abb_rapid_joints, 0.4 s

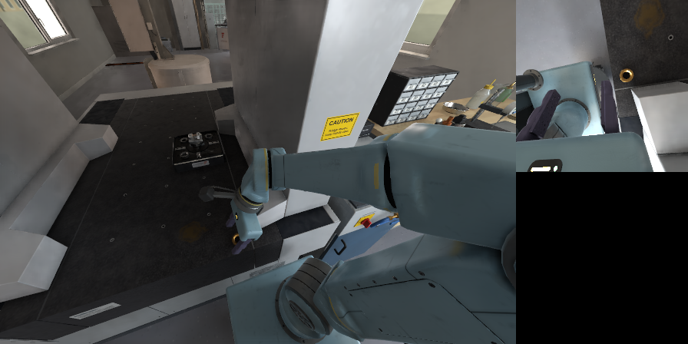R joints -24 -18 -6 144 20 58 71, 251 151 230, 1 50 -87, 100 -1 1, 61. Torso joints 494. Base. Camera 18 158 636, 68 -23 -70, -32 -95 0
MoveAbsJ [-24.3,-18.2,-5.9,143.5,19.8,57.9,71.5], vmax, fine, tool0;
g_MoveTo 60.6;
Set_torso [494.4];
Set_base [0.0,0.0,0.0];

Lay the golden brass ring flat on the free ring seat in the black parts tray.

MoveAbsJ [-28.8,-11.3,-10.7,141.8,18.4,62.6,52.5], vmax, fine, tool0;
